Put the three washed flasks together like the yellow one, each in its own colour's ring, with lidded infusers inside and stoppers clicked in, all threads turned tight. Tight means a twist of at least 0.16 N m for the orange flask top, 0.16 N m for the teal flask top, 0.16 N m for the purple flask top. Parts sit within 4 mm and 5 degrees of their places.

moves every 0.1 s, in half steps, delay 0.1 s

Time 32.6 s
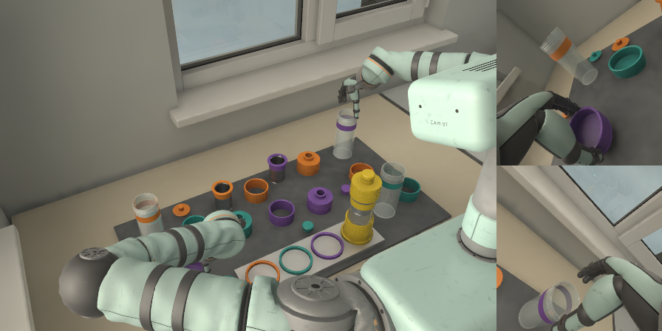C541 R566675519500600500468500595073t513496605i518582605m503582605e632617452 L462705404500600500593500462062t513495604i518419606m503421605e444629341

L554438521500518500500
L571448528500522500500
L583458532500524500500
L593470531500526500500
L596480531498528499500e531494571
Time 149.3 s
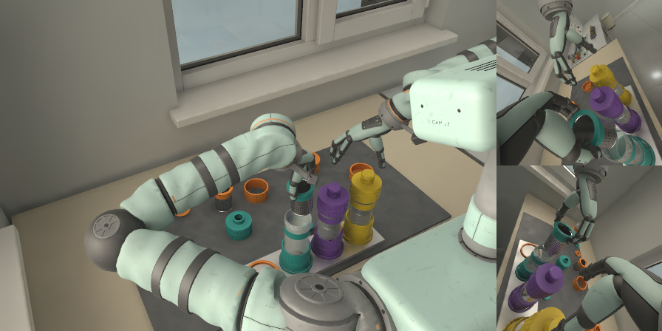C541 R554654433500600500402500521081t513490603i518588605m503589605e645583436 L522655416500600500450500414046t513491604i518432605m503433605e449625356

hold
hold
hold
hold
hold
hold
hold
hold
L500498497500498500500
hold
L501496498
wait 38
L501500496498500506500
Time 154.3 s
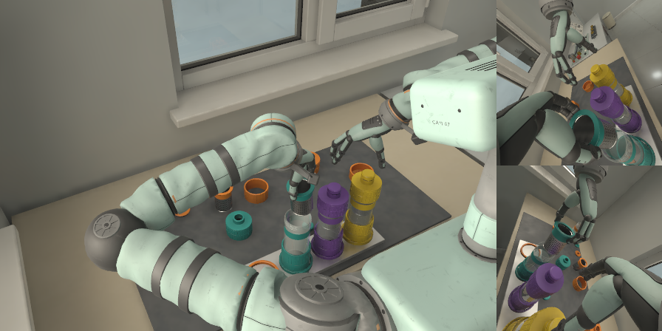C541 R554654433500600500402500521081t513490603i518588605m503589605e645583436 L522655416500600500450500413046t513491604i518432605m503433605e449625356

L501502496496500509500
L503502495493500510500e507498517
Re494496498 L503504495493500510500
L502510497
L500518497
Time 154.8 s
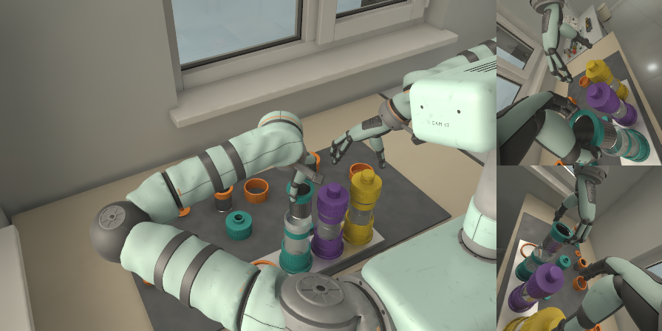C541 R554654433500600500402500521081t513490603i518588605m503589605e645583436 L522656415493600495451492413046t513491604i518432605m503433605e451623360

L500530497
L500536497
L502540497
L502540497
L501540498
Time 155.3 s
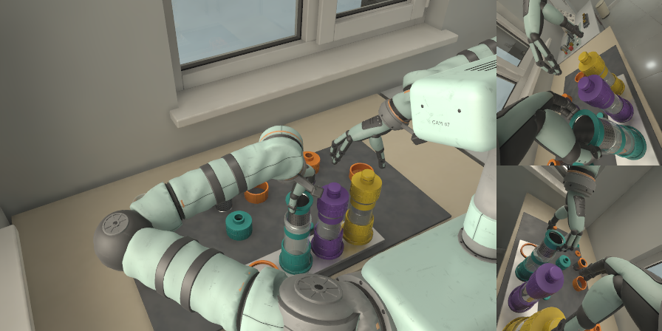C541 R554654433500600500402500521081t513490603i518588605m503589605e645583435 L522665415493600495451492413046t513491604i518432605m503433605e451629359

L501538498
L500530497
L500520497
L500512497
L500514497
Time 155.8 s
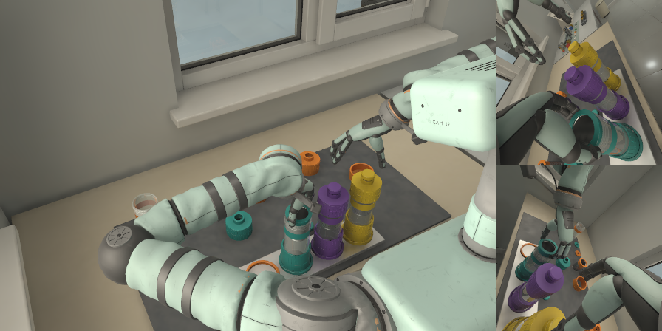C541 R554653433500600500402500521081t513490603i518588605m503589605e645583435 L522674415493600496451493413046t513491604i517432604m503433605e451636358

L500514497
Lt500492500i500504501m500502500
Lt500497500i500501500m500501500
Lt500501500i500499500m500499500
Lt500501500i500498500m500498500
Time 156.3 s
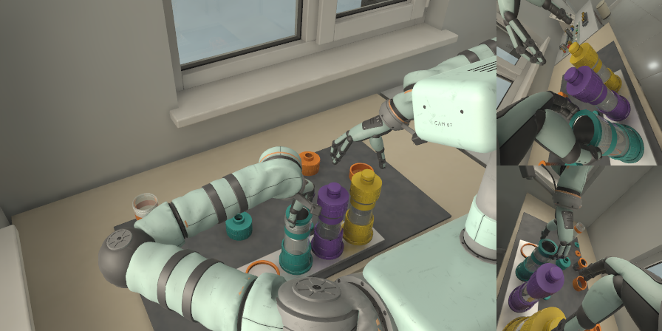C541 R554654433500600500402500521081t513490603i518588605m503589605e645583436 L522674415494600497451494413047t513492605i517432604m503433605e450637358

Lt500501500i500497501m500497500
L500502497t500502500i500497501m500496501
L497490498t500505500i500492501m500491500
L490476500t500509500i501486501m500485500
L479466505500496500500t500501500i501496501m500493500
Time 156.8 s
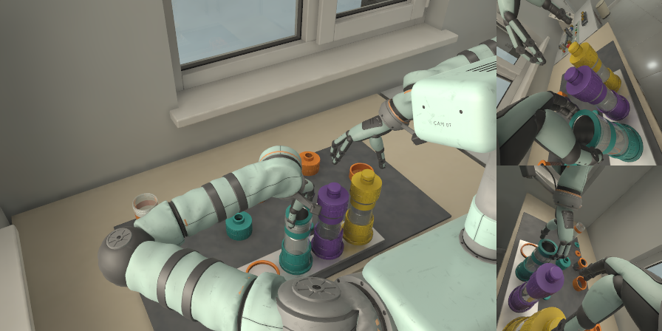C541 R554654433500600500402500521081t513490603i518588605m503589605e645583436 L522674415493600496451493413054t513496605i517428604m503430605e450636358

L456472513503490495500t500503500i500497501m500495500
L438482522505486493500t500506500i500495500m500494500
L430496529505486493500t500511499i500490499m500489500
L434506531505486493500i500491499
L451508524505490496500
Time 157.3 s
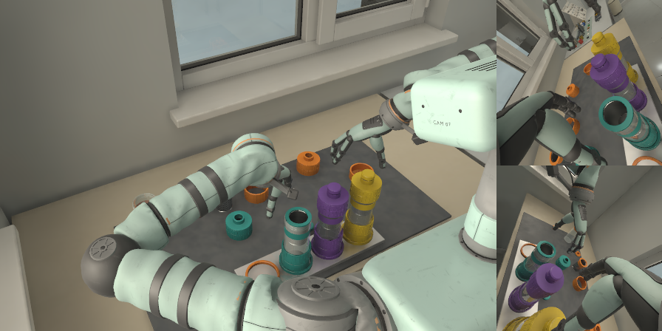C541 R554653433500600500402500521081t513490603i518588605m503589605e645583435 L509669421498600498458497409078t512506605i518415605m503415606e447633350

L472508515
L489504505502498501500
hold
hold
L501496498
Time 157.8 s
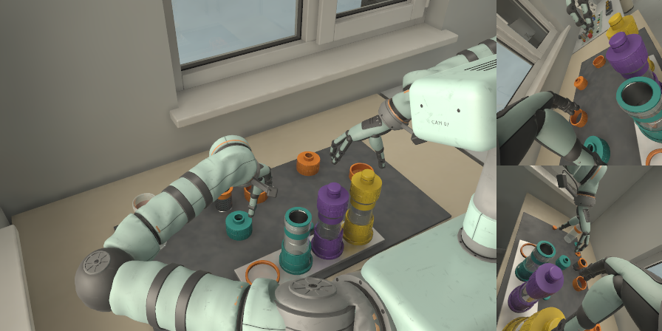C541 R554654433500600500402500521081t513490603i518588605m503589605e645583435 L501671425500600500463500407081t513510603i518412605m503410605e446635347

hold
hold
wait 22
R501496498 L501496498
R501494498e500506500 Le499510504
Re504512498 L501496498e498514506
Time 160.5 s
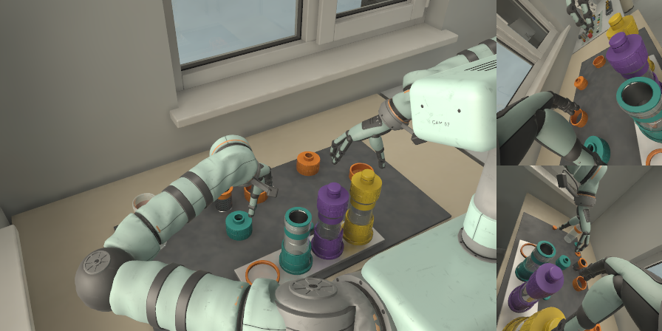C541 R554653433500600500402500521081t513490603i518588605m503589605e645583435 L501671425500600500463500407081t513510603i518412605m503410605e446635347

Re505520496 L504496498e495512507
Re507524497 Le494510508
Re508530499 L501494498e494514508
Re508532499 Le493514510
Re508534499 Le493516510
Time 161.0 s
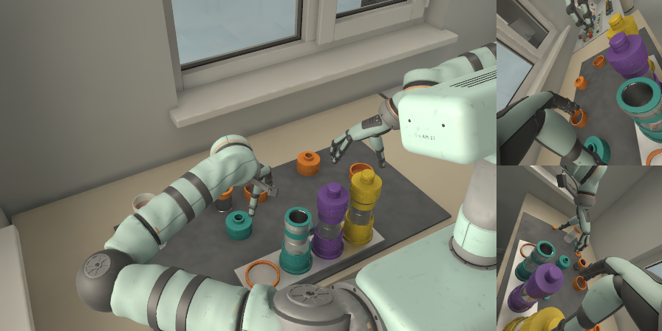C541 R554653433500600500402500521081t513490603i518588605m503589605e647588435 L501671425500600500463500407081t513510603i518412605m503410605e445639349

Re506534499 Le493516510
Re504536501 L501496498e495516511
Re503534502 Le495516511
R501498496e500528503 L502498497e496514509
R501498496e500522503 Le497510508
